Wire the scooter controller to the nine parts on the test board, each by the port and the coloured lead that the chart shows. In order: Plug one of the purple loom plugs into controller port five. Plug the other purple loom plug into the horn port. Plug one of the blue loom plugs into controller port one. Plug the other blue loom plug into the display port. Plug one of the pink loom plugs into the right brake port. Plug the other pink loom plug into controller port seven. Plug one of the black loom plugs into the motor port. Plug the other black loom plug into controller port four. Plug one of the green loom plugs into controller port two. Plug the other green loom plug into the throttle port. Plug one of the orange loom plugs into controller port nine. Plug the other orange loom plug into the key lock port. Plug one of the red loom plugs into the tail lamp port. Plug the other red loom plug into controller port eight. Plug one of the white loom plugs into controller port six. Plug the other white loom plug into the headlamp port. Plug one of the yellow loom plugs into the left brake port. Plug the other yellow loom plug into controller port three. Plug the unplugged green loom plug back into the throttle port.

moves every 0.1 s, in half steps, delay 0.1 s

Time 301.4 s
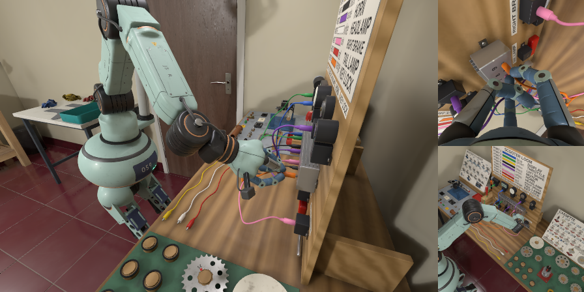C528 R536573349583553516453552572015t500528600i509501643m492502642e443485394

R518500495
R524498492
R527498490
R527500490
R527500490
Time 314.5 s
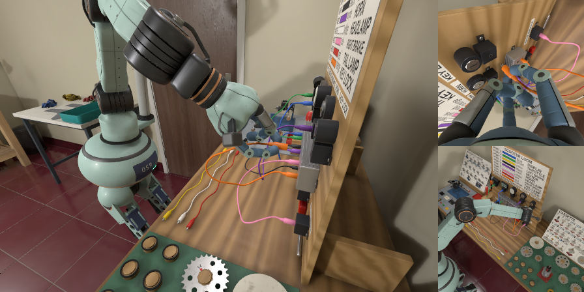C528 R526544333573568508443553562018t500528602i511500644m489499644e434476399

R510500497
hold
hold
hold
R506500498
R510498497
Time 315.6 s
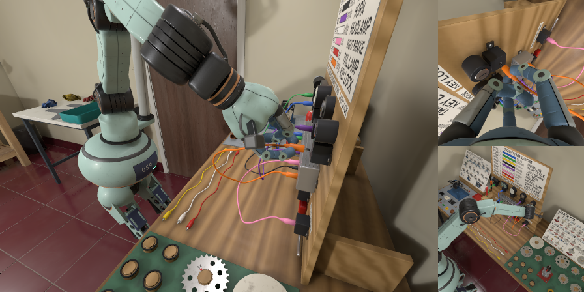C528 R532544331573568509443554562018t500528602i511500644m489499644e438480395

R508498497
R506500498
hold
hold
hold
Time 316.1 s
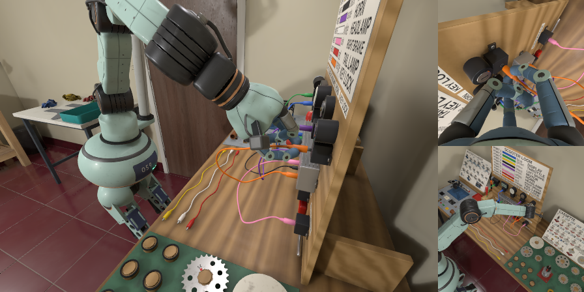C528 R533544330573568509443554562018t500528602i511500644m489500644e439481394

hold
R506502496514500495500
R508502493523500490500
R508502495506500498500
R508500499480500507500
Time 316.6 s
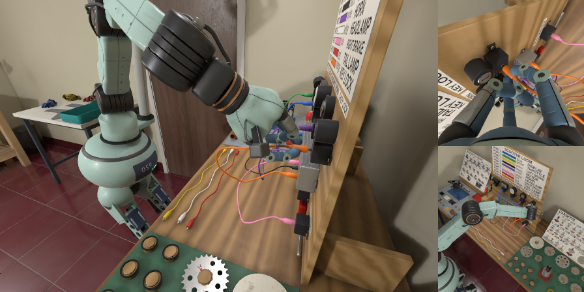C528 R533544330575564514445550566018t500528602i511501644m489500644e439484392

R510498503467500512500
R510500501469500512500
R508502497492500503500
R506502496518500493500
R504504494518500493500
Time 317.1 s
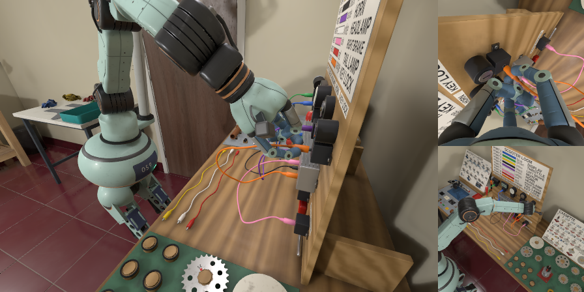C528 R534543330571570503441557557018t500528602i511502645m489501644e439480396

hold
R506502500
hold
hold
hold
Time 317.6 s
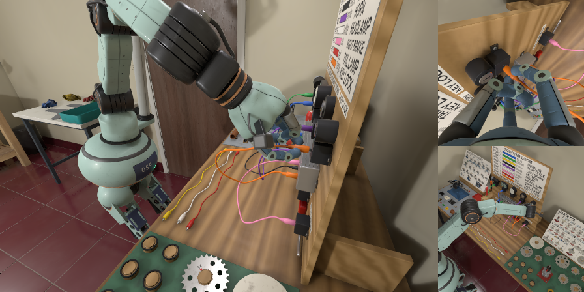C528 R534543330573568508443555561018t500528602i511502645m489501644e439482394

hold
hold
Ri493499496m507500495
Ri508505499m492505499
Ri508505499m492505499
Ri509505499m491505499
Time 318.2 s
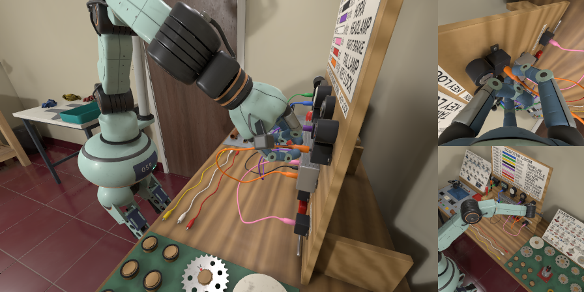C528 R534543330573568508443555561022t500528602i514504644m487503643e439482394

Rt500500499i507505501m491505501
Rt500500498i501503502m498504502
Ri498501502m502502503
Ri496500502m504501503
Rt500500501m504500502
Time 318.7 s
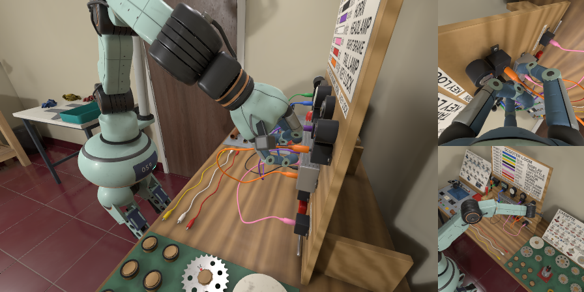C528 R535543330573568508443555561032t500528600i519509645m480509645e440483394

hold
Rt500500502
hold
R498500500
R490498505497504490500
R480496507495506482500
R482496505495504488500
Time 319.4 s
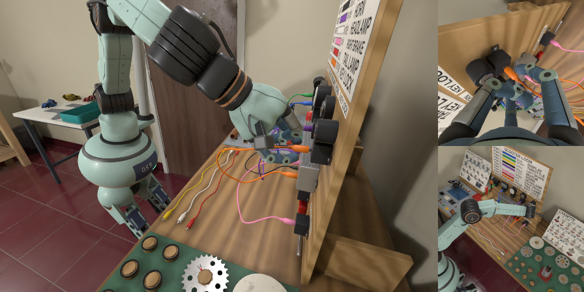C528 R534543330575566507445557561029t500528602i517509646m483509647e439481395

hold
hold
R502502498500500500500
hold
Ri491496500m508496500
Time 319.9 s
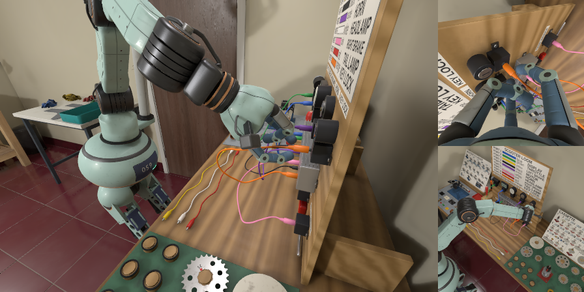C528 R532543330579562504449561561029t500528602i517509646m483509647e436478397

Ri482490490m518490490
Ri482490489m518490489
Ri483490488m517490488
Ri482493487m518493487
R502500500m519495487
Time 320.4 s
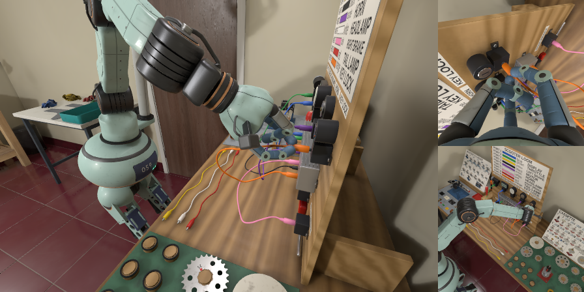C528 R532543330579562504449561561015t500528602i509502643m491502643e436478397

Ri482495488
Rt500500498m519496488
hold
Rt500500499
hold
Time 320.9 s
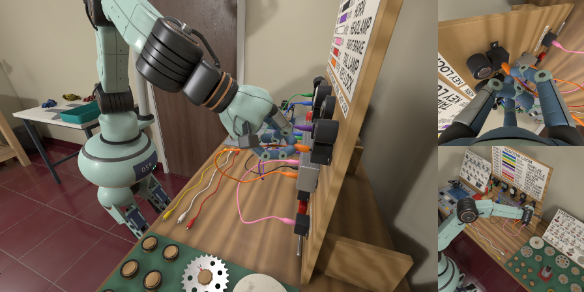C528 R531543331579562504449561561015t500528601i509501642m491501642e436478397

hold
R508502497
R516502497
R522502495
R526500492
R527500490
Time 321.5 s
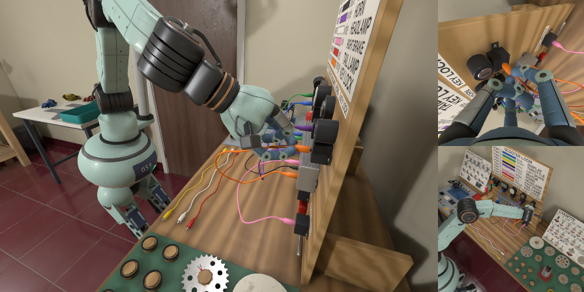C528 R532543330578562504449561561016t500528601i510503643m492503643e437479396

R525498490
R523500488
R519502489
R517502491
R514504493t500500501
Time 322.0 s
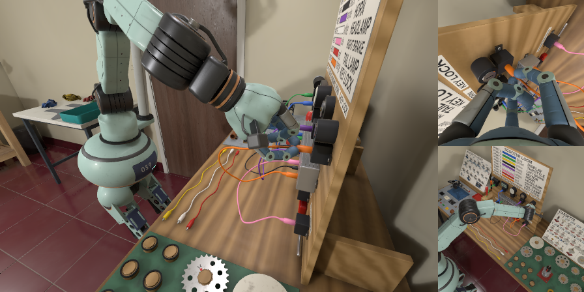C528 R534542329578562505448560561020t500528601i509509644m491509643e438481395

R502506502
R493510511
R493508509
hold
hold
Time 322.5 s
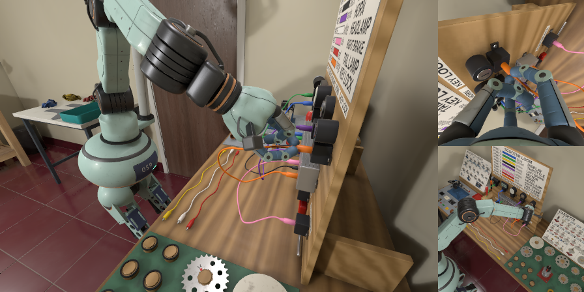C528 R533544331579562504449561561015t500528602i509501642m492501642e437478397

hold
hold
R498498500
R498498498
R498498498
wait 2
Ri509505499m491505499
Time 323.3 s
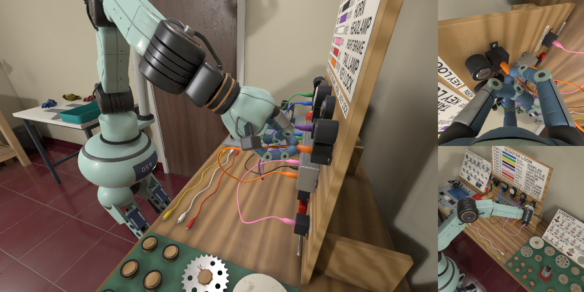C528 R532543331579562504449561561014t500529602i509500642m493501642e437478397

hold
Rt500500499
Ri511507503m489507503
Ri504505504m495505504
Ri500503504m499503504
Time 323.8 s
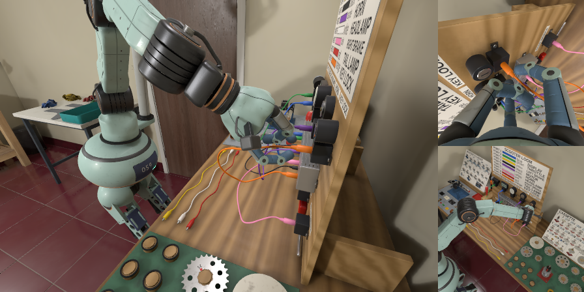C528 R532543331579562504449561561029t500528601i519507642m482507642e437478397

Ri497501503m502501503
Rt500500501i497501502m503500502
hold
Rt500500501m501500501
Rt500500501
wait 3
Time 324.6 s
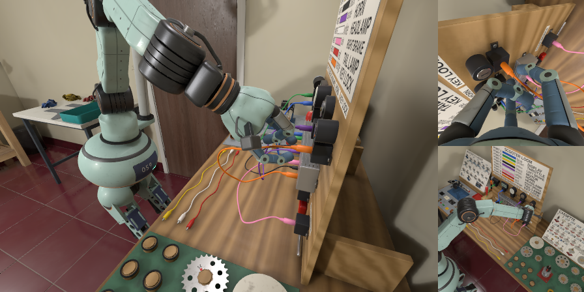C528 R532543331579562504449561561029t500529603i517510646m483509647e437478397

hold
hold
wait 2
R482488501
R460476501500502500500
R434470506502510502500
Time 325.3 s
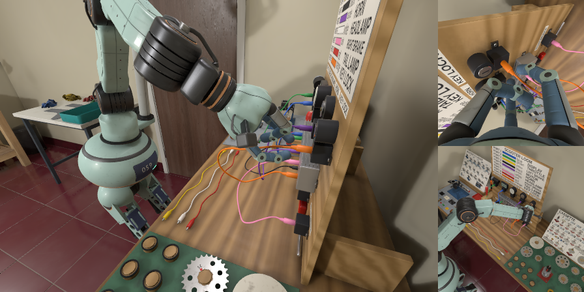C528 R530542331579562504449561561029t500529603i517510646m483509647e436477397

R417472516504520504500
R416488528508532503500
R418506538510540505500
R425518547508548505500
R431526553506552506500
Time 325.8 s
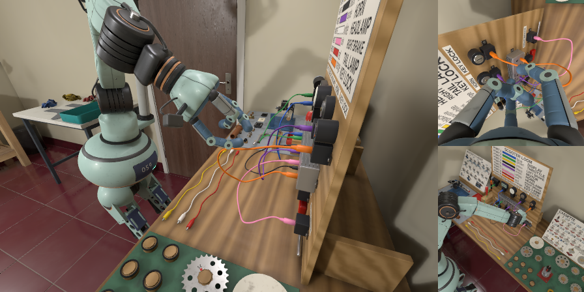C528 R508539337576563486467556576029t500528603i517510646m483509647e424464413

R434538559507554508500
R434548563507556512500
R436562562507556514500
R438572558507552518500
R455560539505538516500
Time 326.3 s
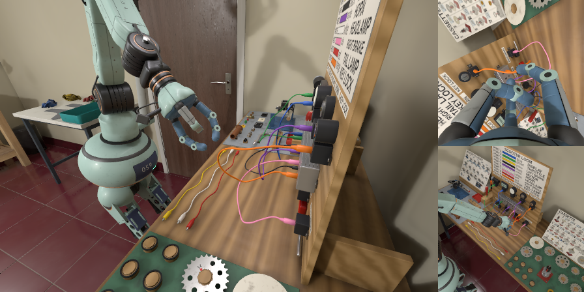C528 R489551353555570456506550586029t500529603i517510646m483509647e413455434

R479536515501520510500
hold
hold
hold
hold
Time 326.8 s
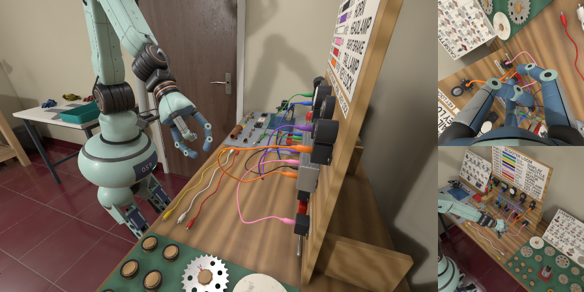C528 R485558356545573449515550585029t500529603i517510646m483509647e412455437

hold
hold
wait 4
R502500500
hold
hold
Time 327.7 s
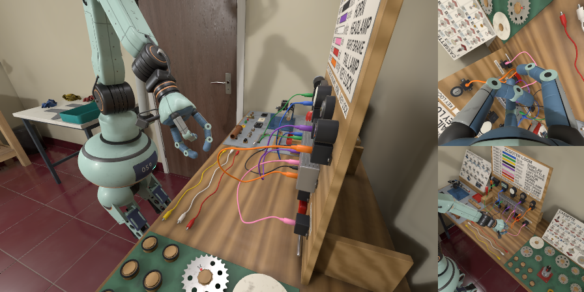C528 R485558356545573450514550585029t500529603i517510646m483509647e412455436

hold
R500500500500500500500
R500504500
R498508498
R496506494
R491500491498500498500
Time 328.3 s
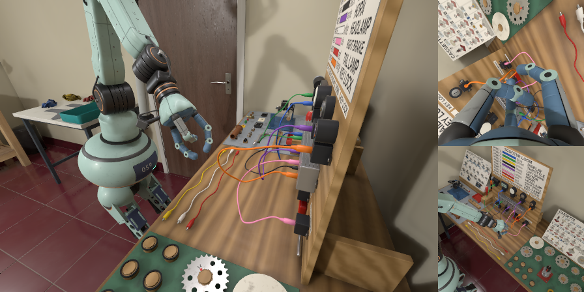C528 R485559355545574450514550586029t500529603i517510646m483509647e413455436

R483490489496502496500e492498507
R473484490496506498500
R461490489498514502500
R452518495503520508500
R453544511507530518500
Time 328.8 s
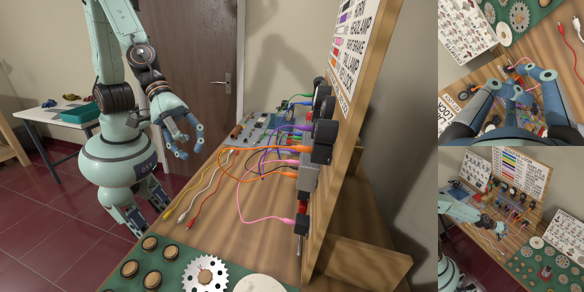C528 R478558353541574446520550584029t500529603i517510646m483509647e410454438

R461574523512538527500
R472594526508542536500
R480600531503540540500
R488600533495534542500
R496594532487528541500
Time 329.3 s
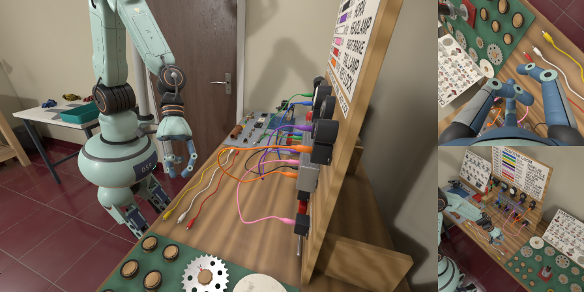C528 R468579360499582443533554577029t500528603i517510646m483509647e422458430

R508588526482520535500
R521582515482514527500
R538572495487508515500
R551562483492504507500
R545546477
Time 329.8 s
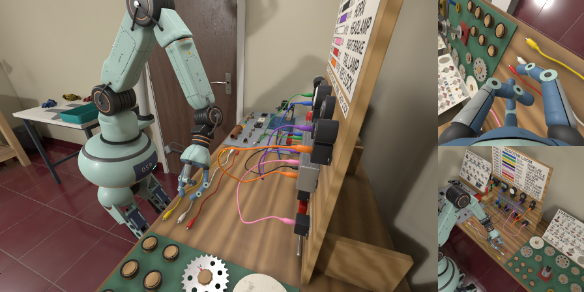C528 R473601363471570435528571564029t500529603i517510646m483509647e453478420

R529532480
R513516487
hold
hold
R500500500500500500500
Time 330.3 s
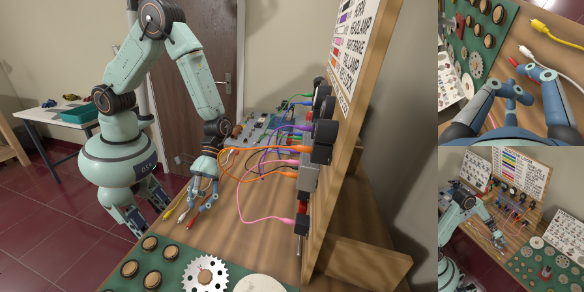C528 R478607359470570435528572563029t500529603i517510646m483509647e461486417

hold
R500500498
R493506484
R486514469
R486522465
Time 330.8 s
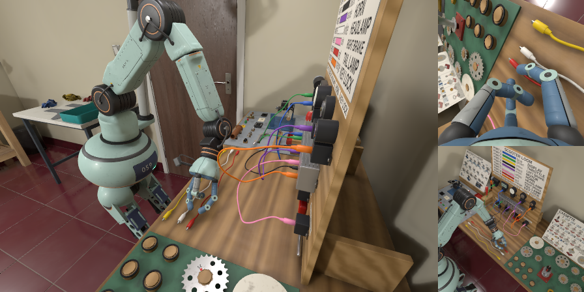C528 R477608357470570435528572563029t500529603i517510646m483509647e461486416

R488526471500502500500
R495522484
R502512494500498500500
R506506498500490500500
R510502497500484500500
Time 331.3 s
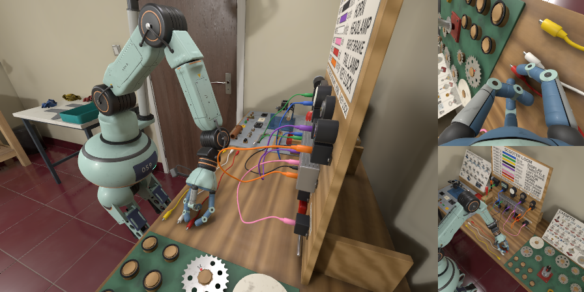C528 R476613351471570434528572564029t500528603i517510646m483509647e462491411

R504506500500488500500
R498512500i499500501
R498516500
R498514500
R498510500m500503501
